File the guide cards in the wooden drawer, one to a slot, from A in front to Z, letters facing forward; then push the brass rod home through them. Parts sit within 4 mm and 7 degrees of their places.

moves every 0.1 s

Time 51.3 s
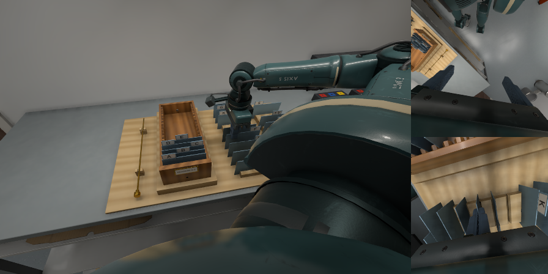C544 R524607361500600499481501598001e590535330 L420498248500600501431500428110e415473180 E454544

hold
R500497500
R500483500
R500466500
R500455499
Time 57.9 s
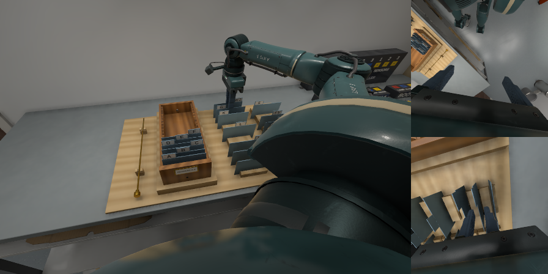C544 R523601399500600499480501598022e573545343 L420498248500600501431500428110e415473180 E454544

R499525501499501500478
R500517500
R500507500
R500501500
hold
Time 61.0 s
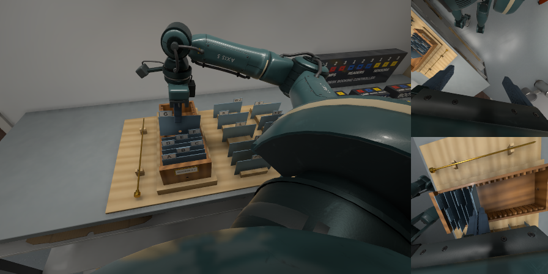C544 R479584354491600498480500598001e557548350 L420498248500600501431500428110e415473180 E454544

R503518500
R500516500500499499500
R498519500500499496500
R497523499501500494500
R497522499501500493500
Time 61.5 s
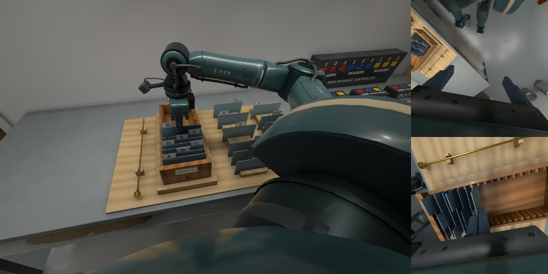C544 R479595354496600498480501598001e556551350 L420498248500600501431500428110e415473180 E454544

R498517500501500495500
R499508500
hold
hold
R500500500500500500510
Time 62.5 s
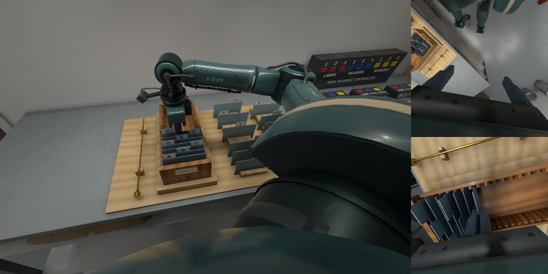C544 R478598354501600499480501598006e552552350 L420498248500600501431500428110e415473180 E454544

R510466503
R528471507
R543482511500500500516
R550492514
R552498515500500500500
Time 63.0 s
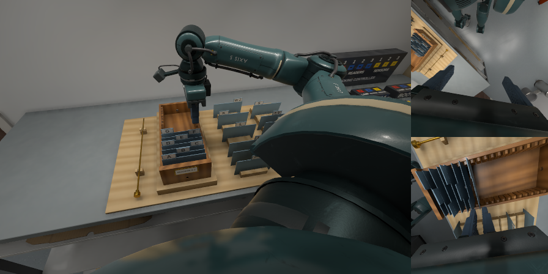C544 R494585358501600499480501598018e567545346 L420498248500600501431500428110e415473180 E454544

R552499514
R552500514
R553500514501500500500
R553500514
R552499514e529485471
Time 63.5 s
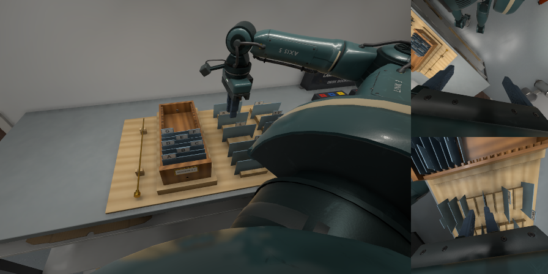C544 R523585366500600500480500598022e590535331 L420498248500600501431500428110e415473180 E454544

R552500514
R552500515
R553500514500501499500
R553501514
R551506514
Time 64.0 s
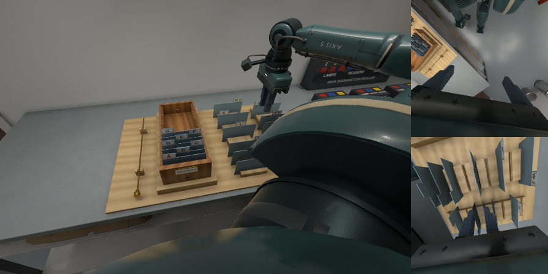C544 R551585374500600500481500598022e600528317 L420498248500600501431500428110e415473180 E454544

R549513514e509497484
R539519511
R523523507
R511520503
R503510501
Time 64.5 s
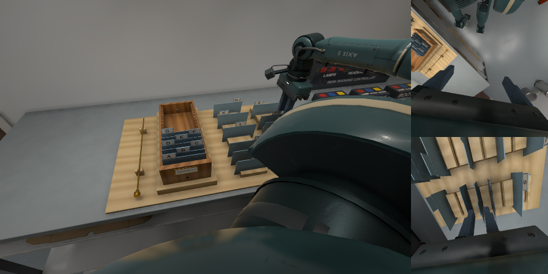C544 R569595378500600499481501598022e603527312 L420498248500600501431500428110e415473180 E454544

hold
hold
hold
R499512501
R499523503499500500500
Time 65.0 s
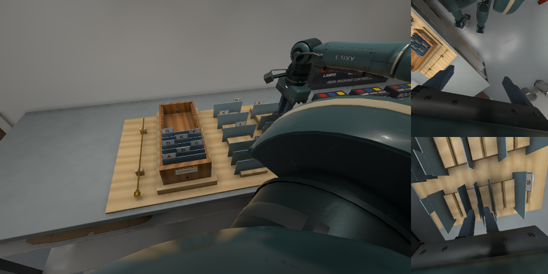C544 R569599379500600499481501598022e602527313 L420498248500600501431500428110e415473180 E454544

R500527503
R500525501500500500478
R500516499
R500507500
hold
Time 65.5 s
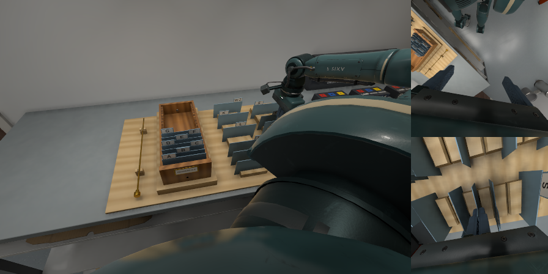C544 R569608379500600499481501598001e601528316 L420498248500600501431500428110e415473180 E454544

hold
hold
R500497500
R500482500
R500464500e505498491
R500451500e505499491
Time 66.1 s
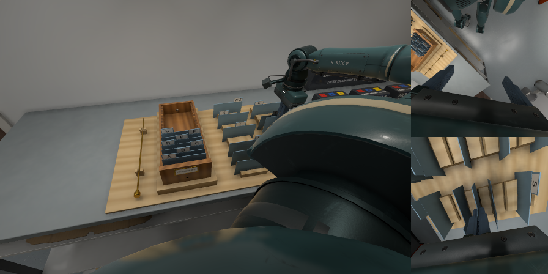C544 R569600379500600499481501598001e602528314 L420498248500600501431500428110e415473180 E454544

R499446500e503498494
R496446498e501499498
R489449497
R474459494
R460471491499500501500
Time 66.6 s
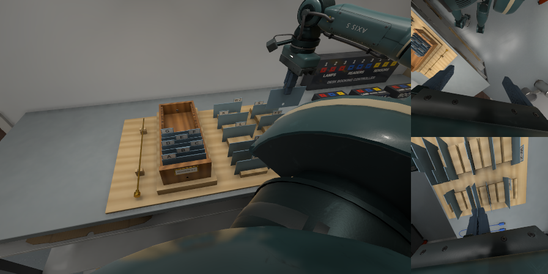C544 R563573378500600499481501598001e602528314 L420498248499600501431500428110e415473180 E454544

R451485489
R446495488499500502500
R445500487
R445501488500500503500
R445501488500500503500
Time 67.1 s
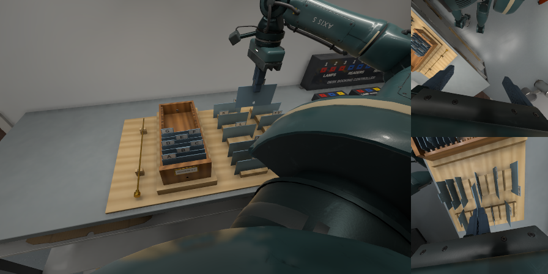C544 R535568371497600499480501598001e593532327 L420498248499600501431500428110e415473180 E454544

R445500487499500503500
R445500487
R445500488499500502500
R445501488500500503500
R446501488500500503500e460512523
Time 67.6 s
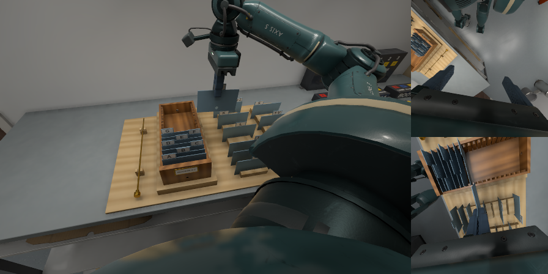C544 R505569365493600498480501598001e575542342 L420498248499600501431500428110e415473180 E454544

R446501487499499502500e456509521
R448503488499499502500
R455517490
R467530493
R483534496
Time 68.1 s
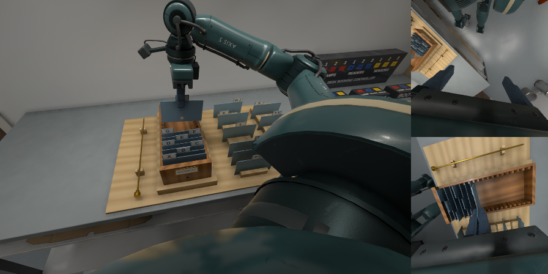C544 R480575359492600497479501598001e554548350 L420498248500600501431500428110e415473180 E454544

R495529499
R501517500
hold
hold
hold
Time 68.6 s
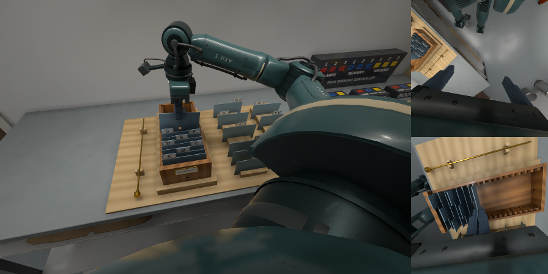C544 R479584359491600497480501598001e555550350 L420498248500600501431500428110e415473180 E454544

hold
R502507500
R503514500
R502516500
R500516500500500499500
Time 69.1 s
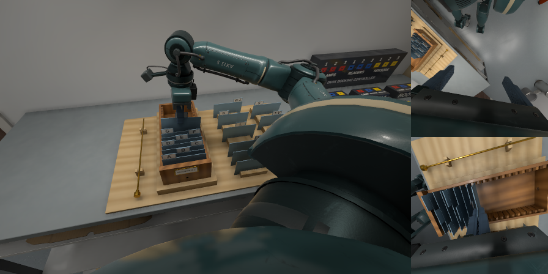C544 R479589358491600497480501598001e557551349 L420498248500600501431500428110e415473180 E454544

R498519499501500496500
R497523499502500493500
R497521500502500493500
R498516500501500495500
R499508499
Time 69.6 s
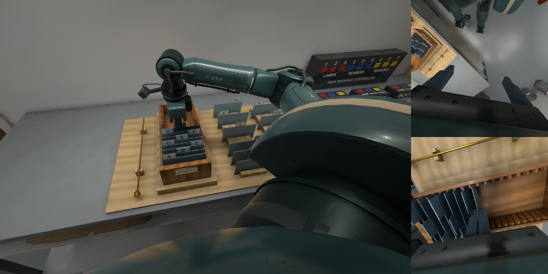C544 R478599358501600499480501598001e552555350 L420498248500600501431500428110e415473180 E454544

R500503499500500499500
hold
hold
R499500500500500500510
R499500500500500500507
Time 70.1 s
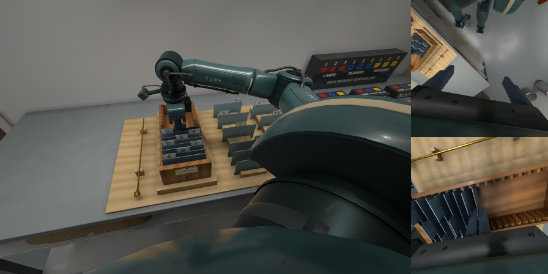C544 R478599358501600499480501598006e551555350 L420498248500600501431500428110e415473180 E454544

hold
hold
R500496500
R500481500
R504467499500500500516
R521467497
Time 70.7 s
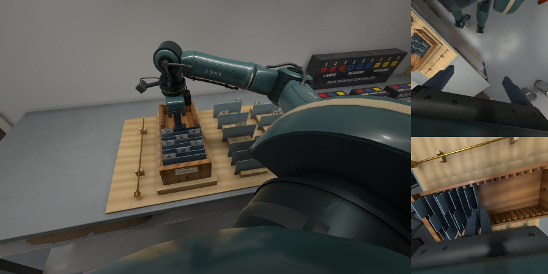C544 R478592358501600500480501598009e551553350 L420498248500600501431500428110e415473180 E454544

R539476494
R550488492
R554496491500500501500
R555500491
R554503492500501500500
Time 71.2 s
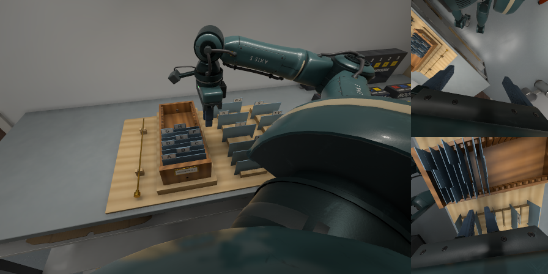C544 R504585354500600500480500598023e577543341 L420498248500600501431500428110e415473180 E454544

R553509492
R549516492e542469459
R535522494e526479470
R518523498e511492486
R507516500
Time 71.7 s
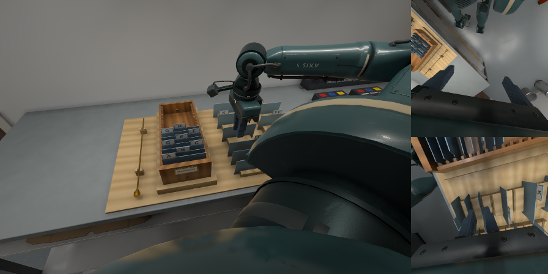C544 R525594351500600500481500598023e595529324 L420497248500600501431500428110e415473180 E454544

R502506500
hold
hold
R500511502
R500522503
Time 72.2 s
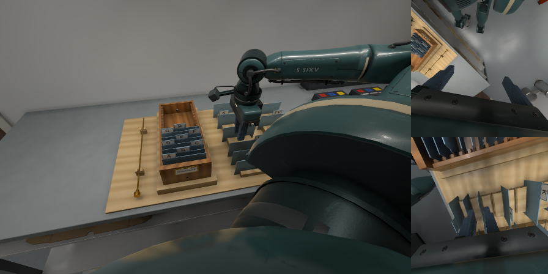C544 R526597351500600500481500598023e595530324 L420498248500600501431500428110e415473180 E454544

R500526502499500500500
R500524501499500500478
R500516501
R500506500
R500501500
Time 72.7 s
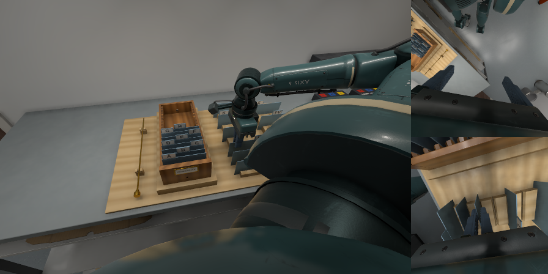C544 R526607351500600498481502598003e593531326 L420498248500600501431500428110e415473180 E454544

hold
hold
R500497500
R500482500
R500464500
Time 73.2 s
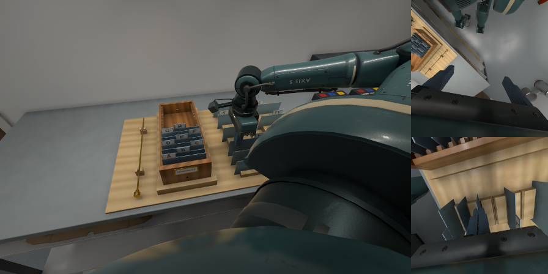C544 R526604351500600499481501598001e594530326 L420498248500600500431500428110e415473180 E454544

R500452499
R499447500
R496447501
R489449502
R474459504500500501500
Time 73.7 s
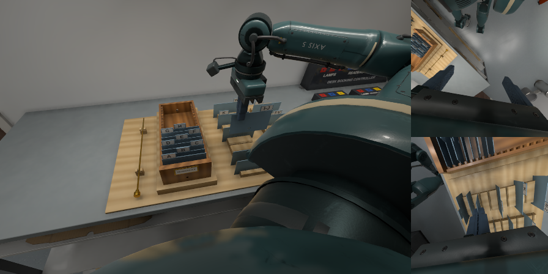C544 R524576352500600499481501598001e594531326 L420498248500600501431500428110e415473180 E454544

R460471507499500503500
R450485509499500503500
R445495510499500503500e446524538
R444499510499500503500e447517530
R445500509500500503500e450507523
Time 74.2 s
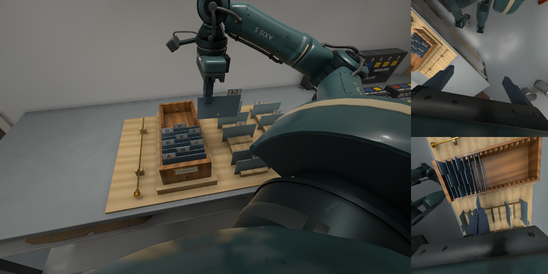C544 R498568356495600497480502598001e569543346 L420497248499600501431500428110e415473180 E454544

R445502509500500503500e453499518
R446504509500500503500e456493514
R453515508e465497509
R464527507500500502500
R480533504
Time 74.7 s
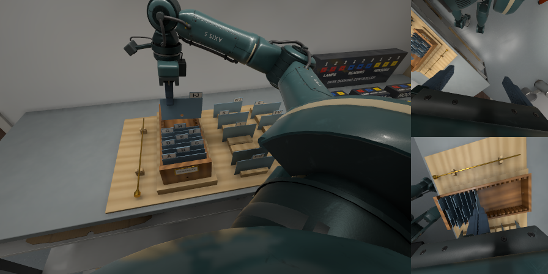C544 R472574361492600497480501598001e547543352 L420498248500600501431500428110e416473180 E454544

R494531502
R500519500
hold
hold
hold
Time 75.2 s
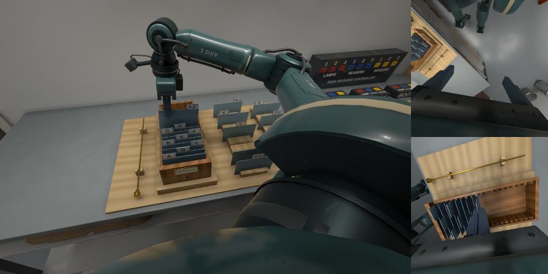C544 R470582361491600497480501598001e548546352 L420498248500600501431500428110e415473180 E454544

R503508501
R504515501
R503517501
R500516500501500499500
R497521499501500496500
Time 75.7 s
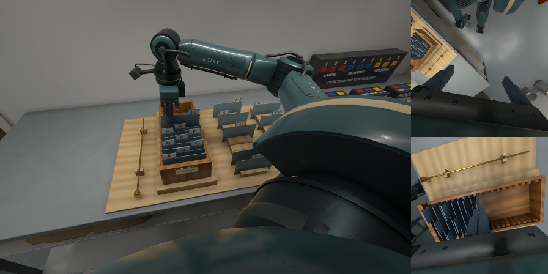C544 R471589361491600498480500598001e549548351 L420498248500600501431500428110e415473180 E454544

R496525499501500493500
R496523499501500493500
R497517499501500495500
R499509499
R500503500
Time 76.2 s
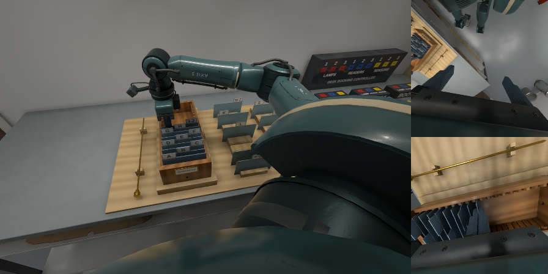C544 R469599361501600499480501598001e543551352 L420498248500600501431500428110e415473180 E454544

hold
hold
R500501500500500499510
R500501500500500500507
R500501500500500500500
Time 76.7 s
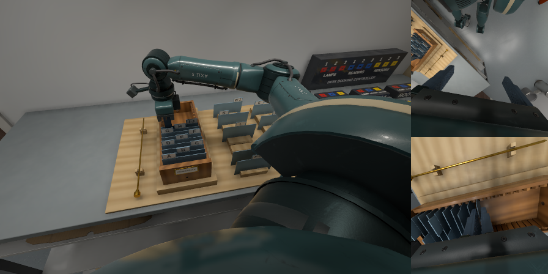C544 R469599361501600499480501598006e543552352 L420498248500600501431500428110e415473180 E454544

R500500500
R500497500
R500484500
R502470501500500500517
R514468507
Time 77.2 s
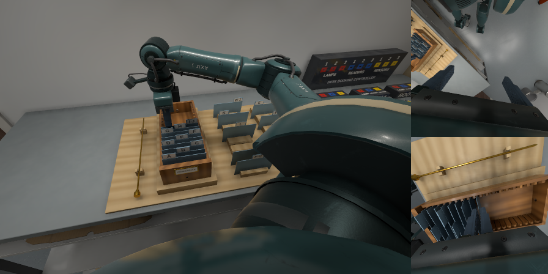C544 R470590361501600500480501598012e543549352 L420498248500600501431500428110e415473180 E454544

R528474514
R538484520
R543494521500500500500
R544499522
R545500523
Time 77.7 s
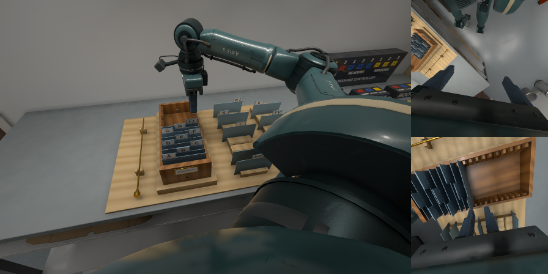C544 R492585372500600499480501598022e560545349 L420498248500600501431500428110e415473180 E454544

R545500523
R544500523501500500500
R544502523
R544505523
R543511521
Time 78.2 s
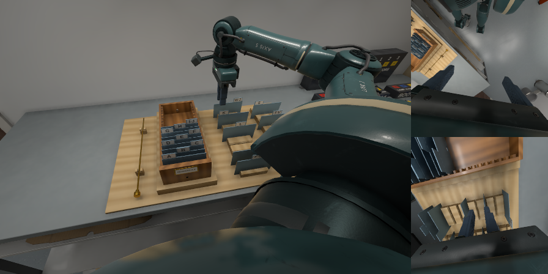C544 R516586384500600500480500598022e576541342 L420498248500600501431500428110e415473180 E454544

R539517519
R525521513
R512521507
R504514502
hold
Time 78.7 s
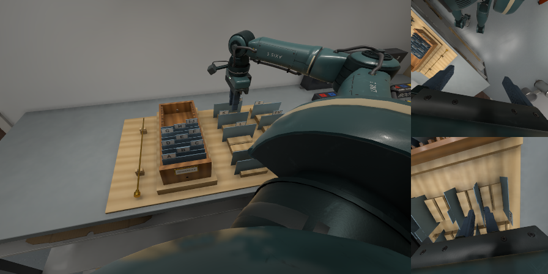C544 R525595389500600500480500598022e581541338 L420498248500600501431500428110e415473180 E454544

hold
hold
hold
R500511502
R500523503499501499500
R500527503
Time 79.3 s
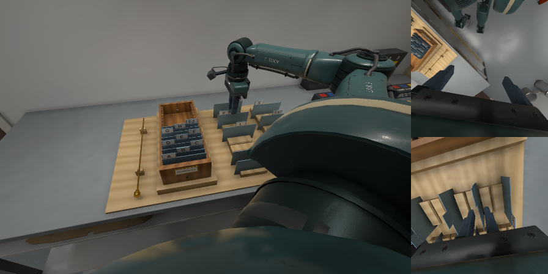C544 R525602390501600499481501598022e580541339 L420498248500600501431500428110e415473180 E454544

R500525501499500500478
R500516500
R499507500
hold
R500500500
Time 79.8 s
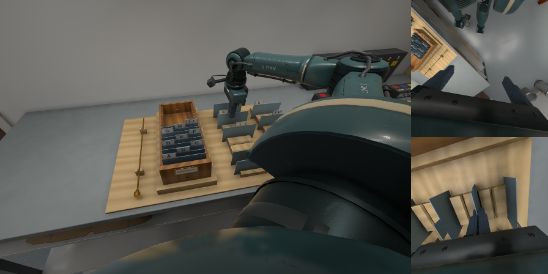C544 R525607390501600498481502598001e579543339 L420498248500600501431500428110e415473180 E454544

hold
R500497500
R500482500
R500465500
R500453500
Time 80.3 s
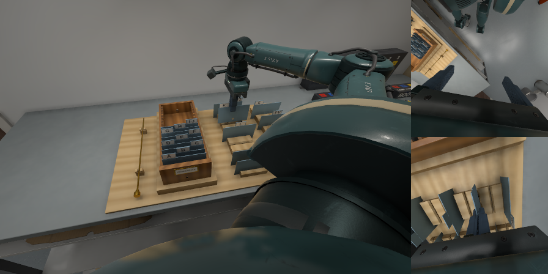C544 R525597390500600498481502598001e580542339 L420498248500600501431500428110e415473180 E454544

R499449499
R491451495
R480458490500500501500
R467472484500500503500e486498510
R457487479499500503500e483499511
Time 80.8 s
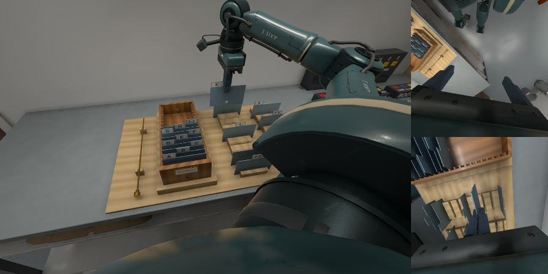C544 R514576385498600499481501598001e576540342 L420498248499600501431500428110e415474180 E454544

R452496477499500503500
R450500477499499503500
R449500476499499504500
R451501476499500504500
R452504477500500503500
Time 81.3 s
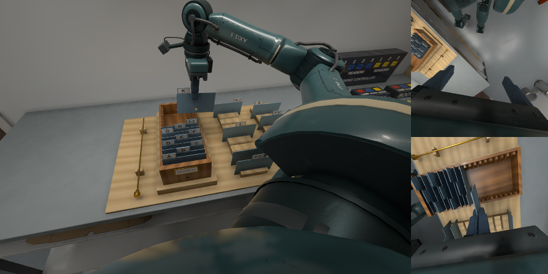C544 R488576372492600498480501598001e562543348 L420498248499600501431500428110e415473180 E454544

R455509479500500502500
R469517485
R484522492
R495515497
R499505500
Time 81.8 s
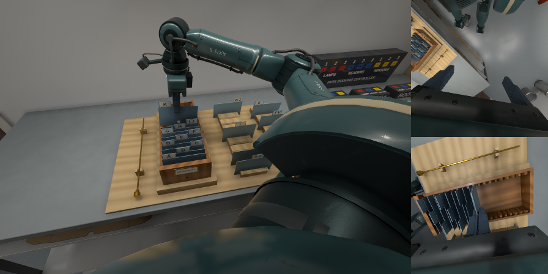C544 R476583366491600498480501598001e552546351 L420498248499600501431500428110e415473180 E454544

hold
hold
hold
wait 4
R503507501
R505514501
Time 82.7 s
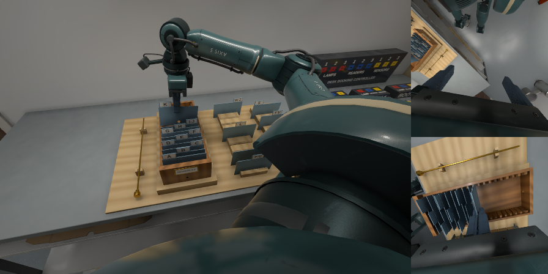C544 R477584367491600498480500598001e553547351 L420498248500600501431500428110e415473180 E454544

R503517501
R500517500
R498521500500500496500
R497523499501500493500
R497522499501500492500
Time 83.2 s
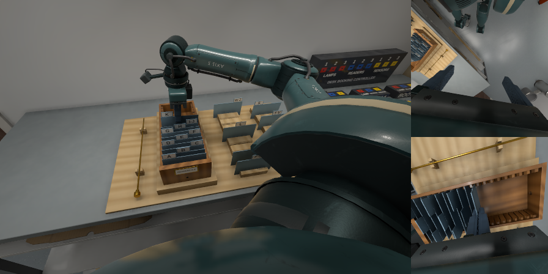C544 R476594367495600498480501598001e552550351 L420498248500600501431500428110e415473180 E454544

R498517499501500494500
R499509500
R499503500
hold
hold
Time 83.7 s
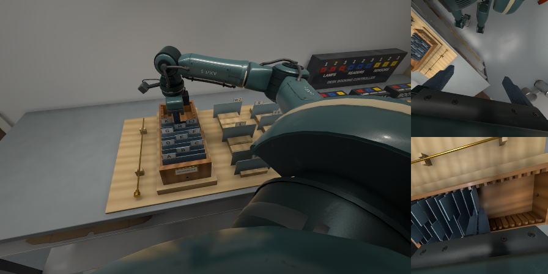C544 R475599366501600499480501598001e549551351 L420498248500600501431500428110e415473180 E454544

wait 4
R500500499
hold
R500500500
hold
R500500500500500500510
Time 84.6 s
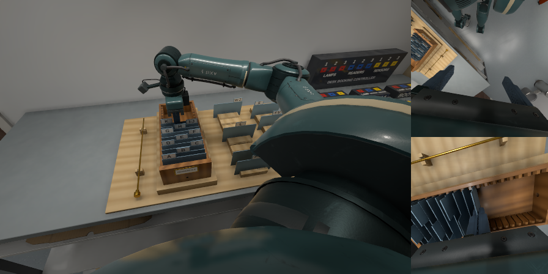C544 R475599366501600499480501598001e549551351 L420498248500600501431500428110e415473180 E454544

R500500500500500500507
hold
hold
R500491500
R500475500e499488502
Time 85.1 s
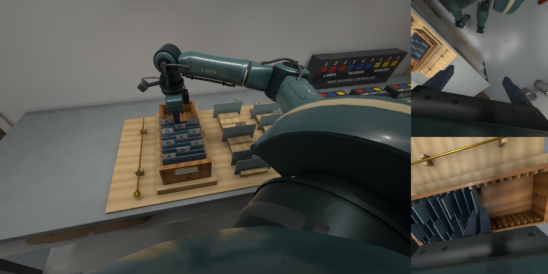C544 R475596366501600499480501598006e549551351 L420498248500600501431500428110e415473180 E454544

R509466501500500500516
R525470502
R540480503
R548491504
R551498504500500500500
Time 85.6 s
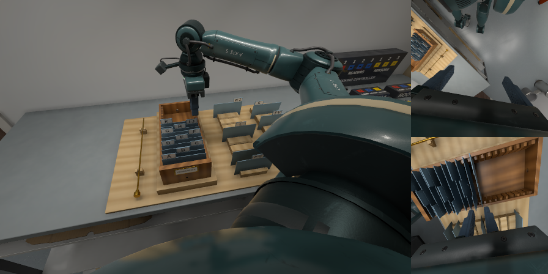C544 R493585368500600499480501598022e562544348 L420498248500600501431500428110e415473180 E454544

R552500504501500500500
R552500504
R551502504
R550507504
R548514504
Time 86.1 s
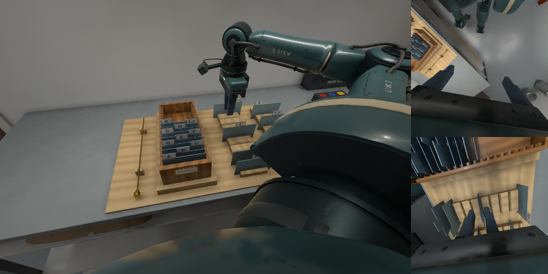C544 R521587370500600500480500598022e585538335 L420498248500600501431500428110e415473180 E454544

R538519503
R522523502
R510520501
hold
R500501500
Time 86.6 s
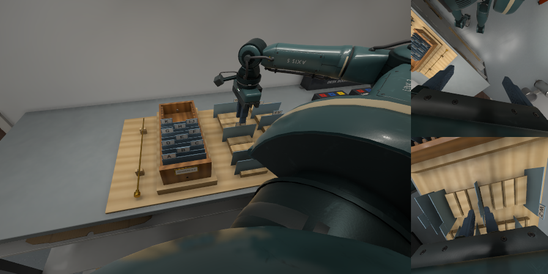C544 R530596371500600499480501598022e592534328 L420498248500600501431500428110e415473180 E454544

hold
hold
R499511502
R499522503499501499500
R500527502
R500525501500500500478
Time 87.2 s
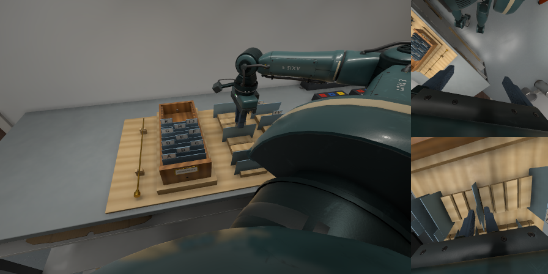C544 R530603371501600499481502598022e590535330 L420498248500600501431500428110e415473180 E454544

R501516500
R500506500500500500500
hold
hold
hold
